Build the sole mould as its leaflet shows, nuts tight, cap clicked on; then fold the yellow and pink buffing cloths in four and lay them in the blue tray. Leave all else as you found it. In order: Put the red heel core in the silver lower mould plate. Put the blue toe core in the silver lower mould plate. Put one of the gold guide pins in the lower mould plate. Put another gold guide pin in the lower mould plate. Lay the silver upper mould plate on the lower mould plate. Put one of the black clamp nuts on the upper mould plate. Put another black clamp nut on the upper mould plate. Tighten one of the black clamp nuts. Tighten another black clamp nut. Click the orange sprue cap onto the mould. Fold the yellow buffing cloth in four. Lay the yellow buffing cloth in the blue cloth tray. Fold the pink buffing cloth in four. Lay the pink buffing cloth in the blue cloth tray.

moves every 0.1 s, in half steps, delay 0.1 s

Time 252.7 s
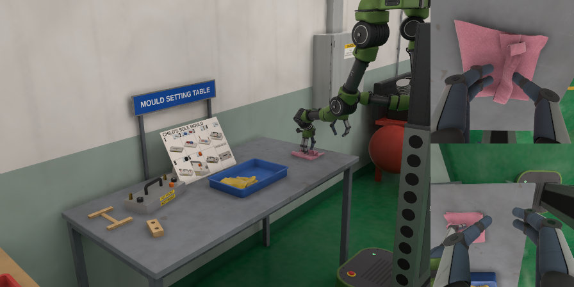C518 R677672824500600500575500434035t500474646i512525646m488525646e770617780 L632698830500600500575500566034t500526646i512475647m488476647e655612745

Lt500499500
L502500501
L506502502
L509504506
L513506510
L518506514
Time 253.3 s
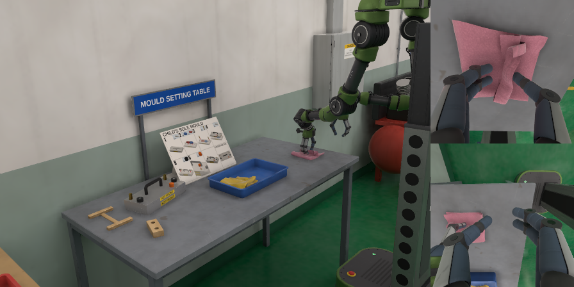C518 R677672824500600500575500434035t500474646i512525646m488525646e770617780 L633698830500600500575500566033t500525646i512475647m488476647e655611746

L527506519
L533504526
L539502531
L542502536
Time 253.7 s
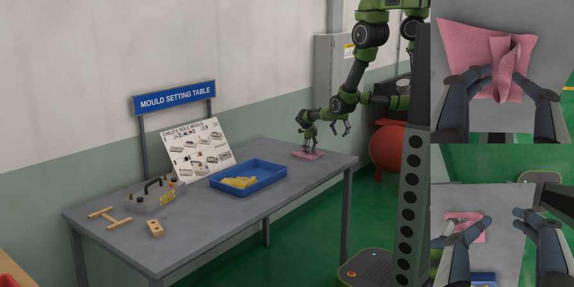C518 R677672824500600500575500434035t500474646i512525646m488525646e770617780 L637699834500600500575500566033t500525646i512475647m488476647e655610750

L545500537
L544498535
L539490531
L533480526
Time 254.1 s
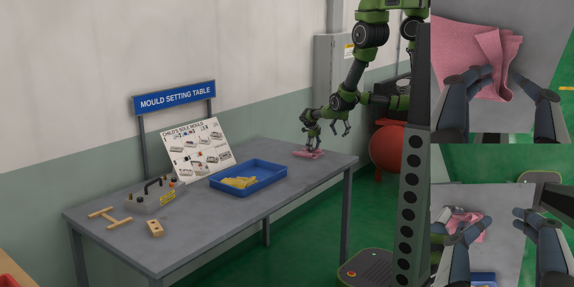C518 R677672824500600500575500434035t500474646i512525646m488525646e770617780 L644699840500600500575500566033t500525646i512475647m488476647e657608755

L521464517
L507448505
L487442484
L462446461
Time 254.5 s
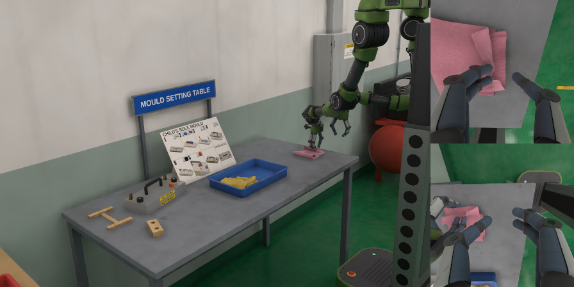C518 R677672824500600500575500434035t500474646i512525646m488525646e770617780 L647694843500600500575500566033t500525646i512475647m488476647e658609753

L437460441
L418478424
L408490418
L407498416
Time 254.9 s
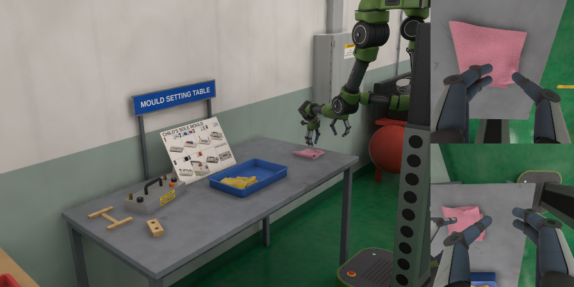C518 R677672824500600500575500434035t500474646i512525646m488525646e770617780 L637688834500600500575500566033t500525646i512475647m488476647e657613744

L416500424
L434500439
L456500459
L477498478
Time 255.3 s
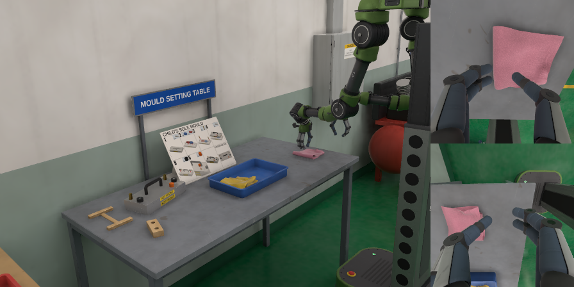C518 R677672824500600500575500434035t500474646i512525646m488525646e770617780 L623688822501600500575499566033t500525646i512475647m488476647e655614738

hold
hold
L501500498
hold
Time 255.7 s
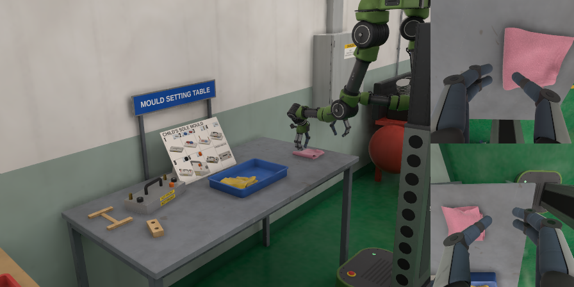C518 R677672824500600500575500434035t500474646i512525646m488525646e770617780 L621688820500600500575500566033t500525646i512475647m488476647e654614738

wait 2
L509516504502498501500t500508500i500492500m500492500
L516534509503496499500t500515500i500486500m500485500
L523552513503494497500
L524558516503494497500
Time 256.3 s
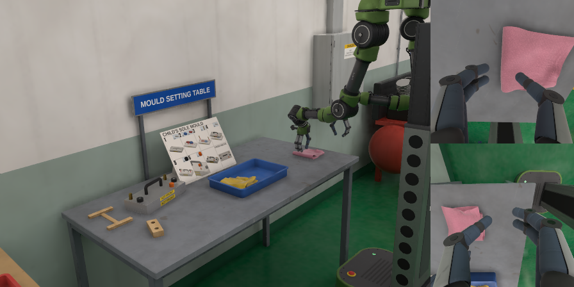C518 R677671824500600500575500434035t500474646i512525646m488525646e770617780 L623692822501600501574499567055t500537646i512465647m488465647e654614739

L521550513
L514538508t500501500i500498500
L508526501500498500500
L504520500
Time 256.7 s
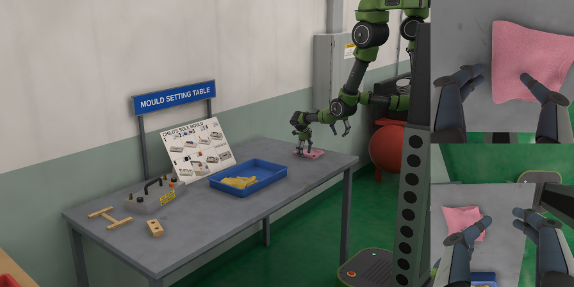C518 R677672824500600500575500434035t500474646i512525646m488525646e770617780 L626700823502600501573498568062t500540646i512461647m488461647e654613741

L503512499
hold
hold
hold
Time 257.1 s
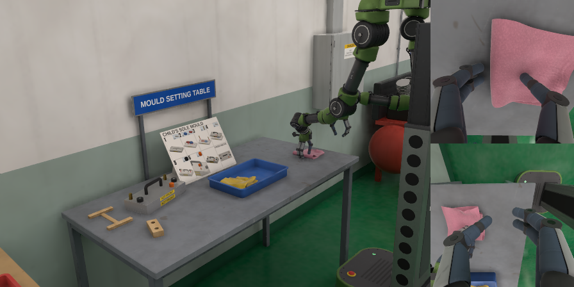C518 R677671824500600500575500434035t500474646i512525646m488525646e770617780 L626701824502600502573498569061t500540645i512461647m488461647e653612742

hold
L499502497
L498500495
L494500493t500501500
L491500490
L490500487i500499500
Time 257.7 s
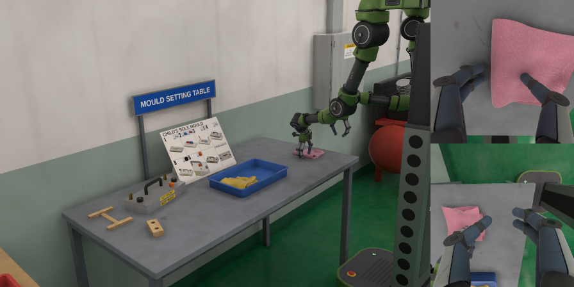C518 R677672824500600500575500434035t500474646i512525646m488525646e770617780 L626701823502600502573498569062t500541645i512462647m488461647e653613742

L489500485
L487500484t500499500
L487500484t500498500
L489500485500500500500
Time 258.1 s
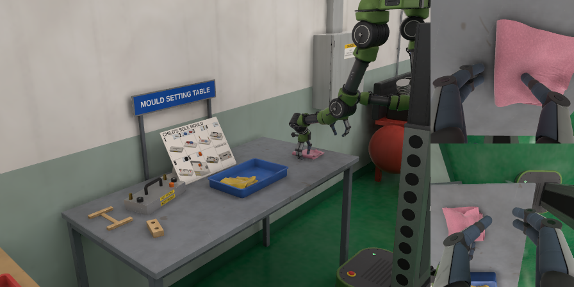C518 R677672824500600500575500434035t500474646i512525646m488525646e770617780 L623701821502600502573498569063t500541645i512461647m488461647e653613741

L490500487
Lt500498500i500499500
L496500494
Lt500498500
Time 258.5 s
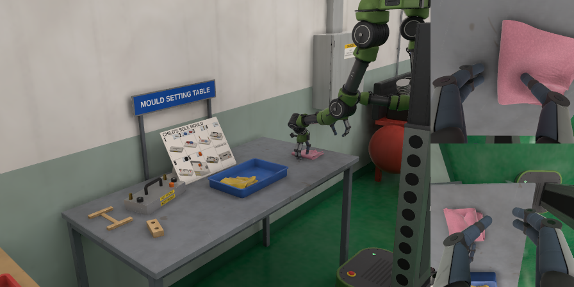C518 R677671824500600500575500434035t500474646i512525646m488525646e770617780 L622701820502600502573497569062t500541645i512461647m488461647e652613740

Li500498500
hold
hold
L504500500t500495500i500505500m500505500
L506500500i500505500
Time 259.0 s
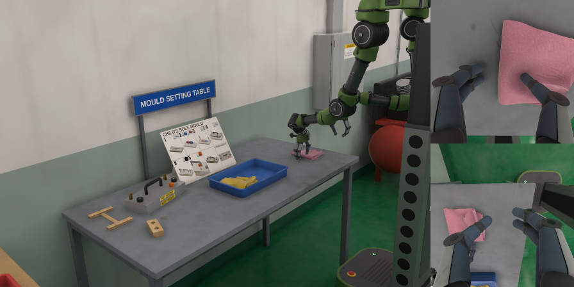C518 R677672824500600500575500434035t500474646i512525646m488525646e770617780 L622701820502600502573497569062t500540645i512461647m488462647e652613740

L508500501t500495500m500505500
L507500503t500495500i500505500m500505500
L507500503t500495500i500505500m500505500
L507500503t500495500i500505500m500505500
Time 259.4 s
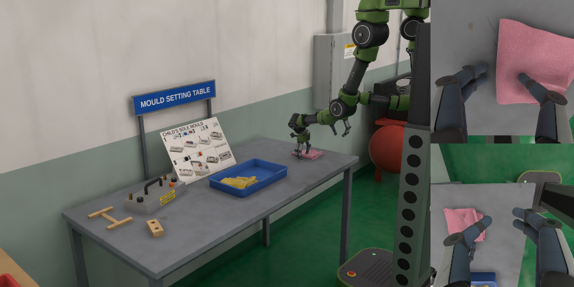C518 R677672824500600500575500434035t500474646i512525646m488525646e770617780 L623701820502600502572497569050t500535645i512467647m488468647e653613740

L507500503t500495500i500505500m500505500
L509500504t500495500i500505500m500505500
L509500504t500495500i500505500m500505500
L507500503t500495500i500505500m500505500
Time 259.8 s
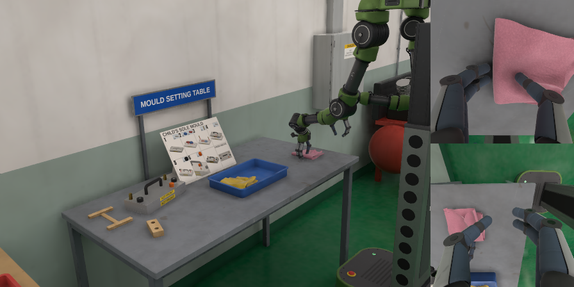C518 R677672824500600500575500434035t500474646i512525646m488525646e770617780 L624701821502600502572497569039t500529645i512473647m488473647e653613740

L507500503t500495500i500505500m500505500
L507500503t500495500i500505500m500505500
L509500506t500495500i500505500m500505500
L507500505t500495500i500505500m500505500
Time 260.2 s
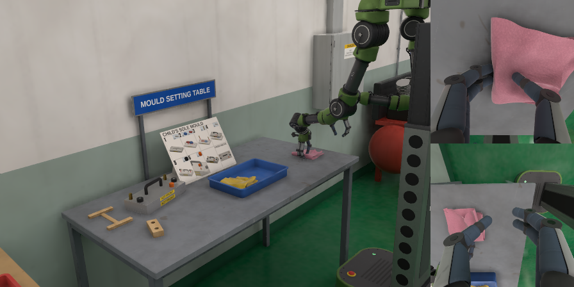C518 R677672824500600500575500434035t500474646i512525646m488525646e770617780 L625701822502600502573497569028t500524645i512478647m488479647e653613741

L507500505t500495500i500505500m500505500
L507500503t500496500i500505500m500505500
L507500503t500495500i500506500m500505500
L507500505t500495500i500506500m500505500
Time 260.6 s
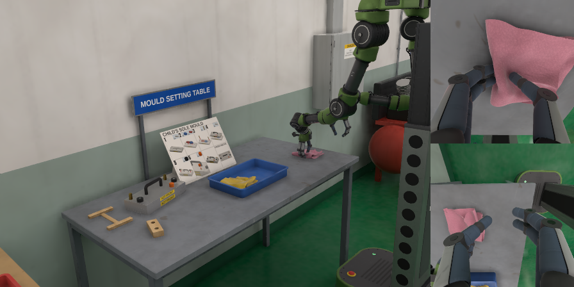C518 R677672824500600500575500434035t500474646i512525646m488525646e770617780 L626701823502600502573497569019t500519645i512483647m488484647e654613741

L507500505i500506500m500506500
L509500506t500495500i500507499m500506499
L509498506t500495500i500507499m500506499
L507498505i500507499m500506499
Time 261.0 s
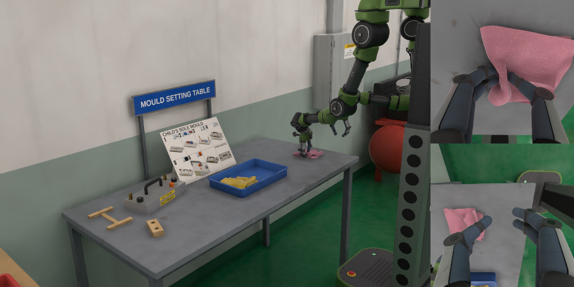C518 R677671824500600500575500434035t500474646i512525646m488525646e770617780 L627701824502600502572498569009t500514645i512488647m488488647e654613742

L506498502t500495500m500506499
L504498501t500495500i500506500m500506500
Lt500495500i500506500m500505500
Lt500494500m500506500
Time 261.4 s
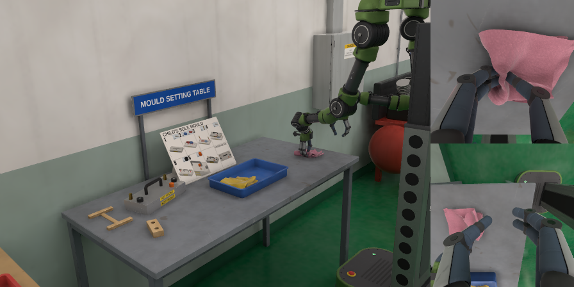C518 R677671824500600500575500434035t500474646i512525646m488525646e770617780 L627700825502600502573498569002t500511646i512492648m488492648e654613742

Lt500499499i500508499m500507499
Lt500491496i500509496m500508497
Lt500479489i500518491m500517491
Lt500469482i500525485m500523486
Lt500467480i500527485m500526485
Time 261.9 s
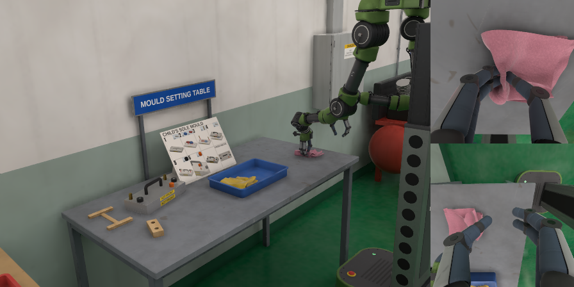C518 R677672824500600500575500434035t500474646i512525646m488525646e770617780 L627700825502600502573498569000t500511646i512494648m488494647e654613742

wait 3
L507474503
L512444507
L520406514
L523380518
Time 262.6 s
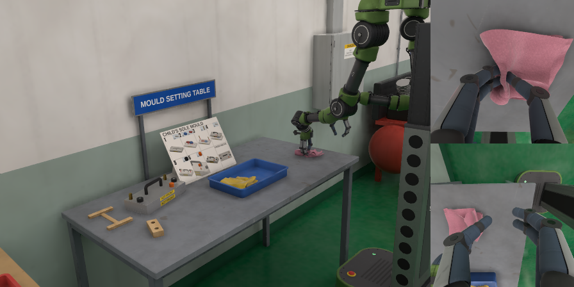C518 R677672824500600500575500434035t500474646i512525646m488525646e770617780 L629695825502600502573498569000t500511646i512494648m488494647e656614740

L528364522
L528358522
L522358520500502500500
L509366514499508502500
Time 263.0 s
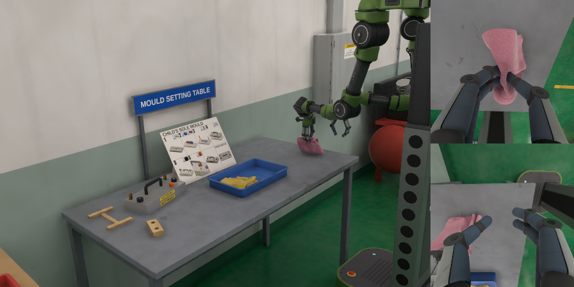C518 R677671824500600500575500434035t500474646i512525646m488525646e770617780 L633674829501600502573498569000t500511646i512494648m488494647e658614739

L475406499493534508500
L437452479487562516500
L410488466485584522500
L400506460487594527500
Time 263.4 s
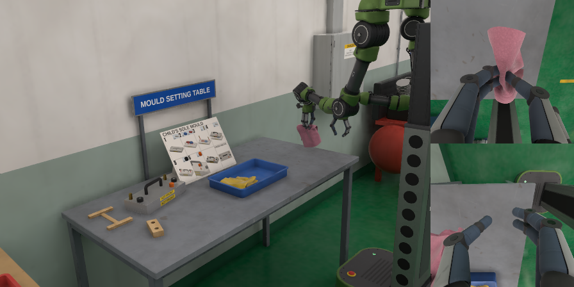C518 R677671824500600500575500434035t500474646i512525646m488525646e770617780 L628659829495600498585505552000t500511646i512494648m488494648e654612745

L399512456497592535500
L403514453509588542500
L405512452516586547500
L406512454517588550500
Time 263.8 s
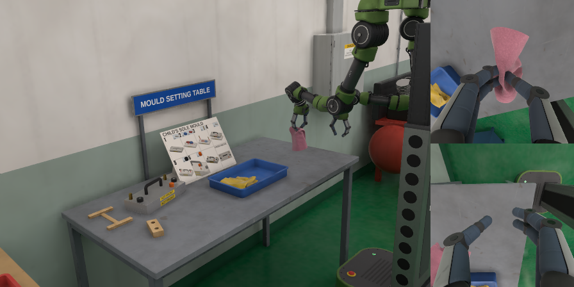C518 R676672824500600500575500434035t500474646i512525646m488525646e770617780 L610661822475597506597524503000t500510646i512494648m488494647e652612743

L406512454510592545500
L406512456502594539500
L404508449493598529500
L403502440486598525500
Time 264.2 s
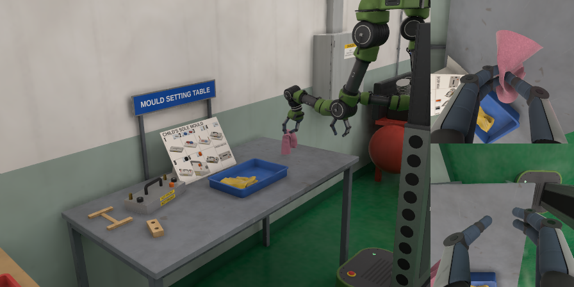C518 R677671824500600500575500434035t500474646i512525646m488525646e770617780 L594663815461588528578548459000t500510646i512494648m488495647e652614737

L407488420477594525500t500469481
L414476403469590531500
L424460388460584529500
R503498497 L433450381454578525500
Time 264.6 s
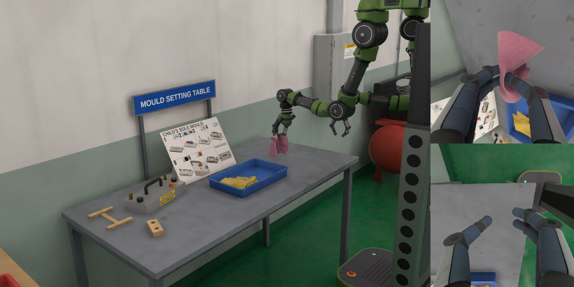C518 R676672824500600500575500434035t500474646i512525646m488525646e770617780 L578662803466587537537548421000t500510646i512494648m488495647e650614733

L442444376452570518500
L445442377451562509500
L445442377451552498500m500524486
L441446378450548491500
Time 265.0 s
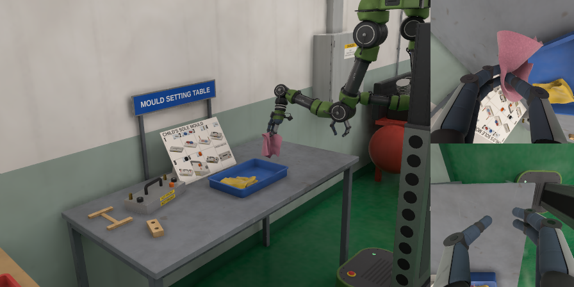C518 R677671824500600500575500434035t500474646i512525646m488525646e770617780 L568653782471592526498527404000t500510646i512494648m488495647e649615730

L429458381458548487500
L418472386465552484500
L405486391474558483500
L398498395480562481500
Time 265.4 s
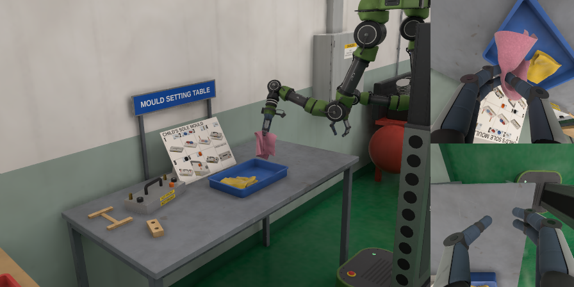C518 R677671824500600500575500434035t500474646i512525646m488525646e770617780 L556647763483598511471506404000t500510645i512494648m488496647e640612730

L394506400481564482500
L397508407483562483500
L412508424485554488500i500525485
L434504444490542492500
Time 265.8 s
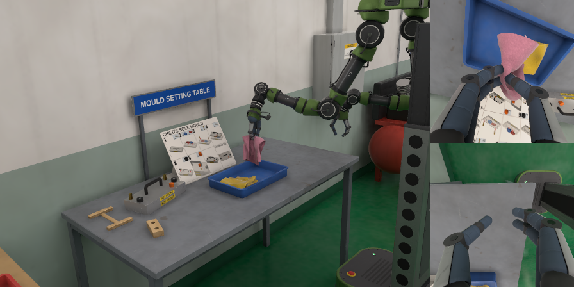C518 R677671824500600500575500434035t500474646i512525646m488525646e770617780 L538648746497600504440501420000t500509645i512495648m488496647e629608728

L462502466493526497500
hold
L495498496
hold
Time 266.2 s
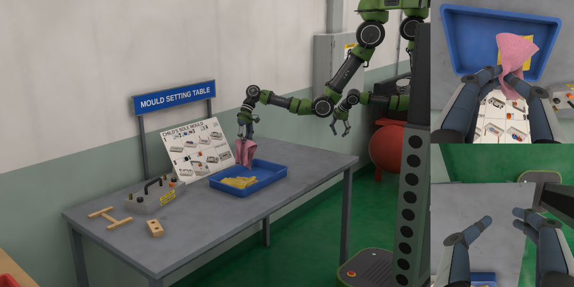C518 R676671824500600500575500434035t500474646i512525646m488525646e770617780 L531649740501600500429500430000t500509645i512495648m488496647e625606727

L502498501
hold
hold
hold
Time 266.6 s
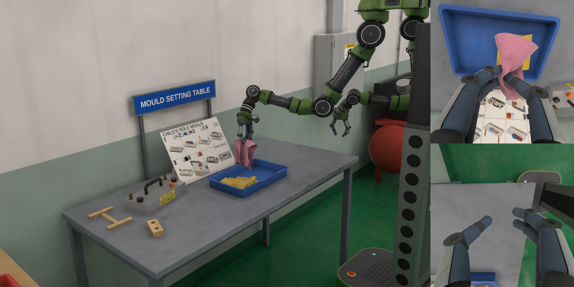C518 R677671824500600500575500434035t500474646i512525646m488525646e770617780 L531649740500600499429500430000t500509645i512495648m488496647e625606727

hold
L506496502
hold
hold
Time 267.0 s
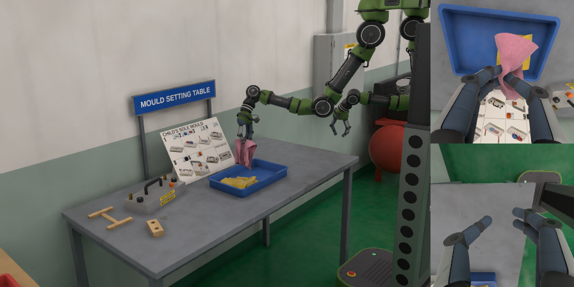C518 R677671824500600500575500434035t500474646i512525646m488525646e770617780 L531649740500600500429500430000t500509645i512495648m488496647e626606727

hold
hold
hold
hold
